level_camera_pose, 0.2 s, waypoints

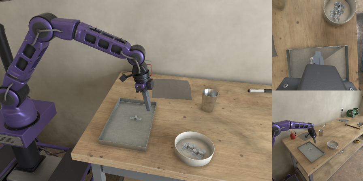R 55 549 751, 22 97 -6, -37 3 -93, 0. Camera 652, 0 52 85, 100 0 0
R514637438522597494463503407000

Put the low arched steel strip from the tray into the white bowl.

R513638439522597495464503407000
